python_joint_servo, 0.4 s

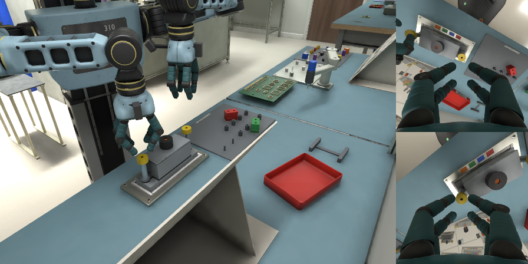R joints 101 25 -95 89 -80 90 168, 492 -70 147, 0 0 -100, 27 96 0, 21, tips 19 -19 131, 19 18 131, -19 18 131, -19 -19 131. L joints 110 32 -92 99 -72 96 -163, 447 90 220, 0 1 -100, -63 77 0, 21, tips 19 19 131, 19 -18 131, -19 -18 131, -19 18 131. Torso joints 680. Base. Camera 997 -270 508, -68 50 -53, 60 80 -2
right.servo_j([1.762, 0.444, -1.660, 1.550, -1.398, 1.568, 2.938])
right.gripper.move(0.021)
right.move_thumb(0.019, -0.019, 0.131)
right.move_index(0.019, 0.018, 0.131)
right.move_middle(-0.019, 0.018, 0.131)
right.move_ring(-0.019, -0.019, 0.131)
left.servo_j([1.920, 0.556, -1.604, 1.724, -1.260, 1.678, -2.848])
left.gripper.move(0.021)
left.move_thumb(0.019, 0.019, 0.131)
left.move_index(0.019, -0.018, 0.131)
left.move_middle(-0.019, -0.018, 0.131)
left.move_ring(-0.019, 0.018, 0.131)
torso.move(0.680)
base.move(0.000, 0.000, 0.000)

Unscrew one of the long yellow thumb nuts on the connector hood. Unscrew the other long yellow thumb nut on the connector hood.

right.gripper.move(0.022)
right.move_thumb(0.019, -0.019, 0.132)
right.move_index(0.019, 0.019, 0.131)
right.move_middle(-0.019, 0.019, 0.131)
left.servo_j([1.809, 0.583, -1.668, 1.800, -1.374, 1.561, -2.819])
left.gripper.move(0.022)
left.move_index(0.019, -0.019, 0.131)
left.move_middle(-0.019, -0.019, 0.131)
left.move_ring(-0.019, 0.019, 0.131)
